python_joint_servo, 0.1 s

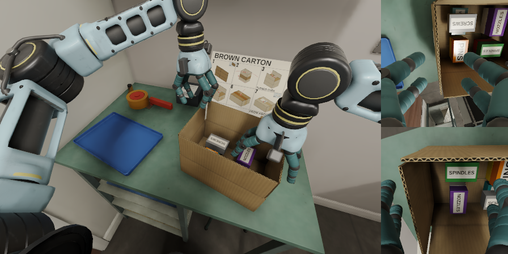R joints 104 35 -85 113 106 -97 4, 384 -78 187, 0 0 -100, 23 97 0, 112, tips 18 -66 131, 19 66 131, -19 66 131, -19 -66 131. L joints 107 34 -84 84 110 -103 130, 489 125 249, -6 -13 -99, -24 -96 14, 45, tips 19 30 131, 19 -31 131, -19 -31 131, -19 31 131. Torso joints 661. Base. Head 18 46. Camera 130 25 513, 66 22 -72, 31 -95 0
right.servo_j([1.821, 0.609, -1.481, 1.978, 1.853, -1.695, 0.063])
right.gripper.move(0.112)
right.move_thumb(0.018, -0.066, 0.131)
right.move_index(0.019, 0.066, 0.131)
right.move_middle(-0.019, 0.066, 0.131)
right.move_ring(-0.019, -0.066, 0.131)
left.servo_j([1.869, 0.596, -1.463, 1.466, 1.923, -1.792, 2.275])
left.gripper.move(0.045)
left.move_thumb(0.019, 0.030, 0.131)
left.move_index(0.019, -0.031, 0.131)
left.move_middle(-0.019, -0.031, 0.131)
left.move_ring(-0.019, 0.031, 0.131)
torso.move(0.661)
base.move(0.000, 0.000, 0.000)
head.move(0.317, 0.795)

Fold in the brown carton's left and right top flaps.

right.servo_j([1.823, 0.609, -1.484, 1.979, 1.854, -1.694, 0.063])
right.move_index(0.019, 0.066, 0.132)
left.servo_j([1.699, 0.861, -1.361, 1.552, 2.114, -1.686, 2.130])
left.gripper.move(0.035)
left.move_thumb(0.019, 0.025, 0.131)
left.move_index(0.019, -0.026, 0.131)
left.move_middle(-0.019, -0.026, 0.131)
left.move_ring(-0.019, 0.026, 0.131)
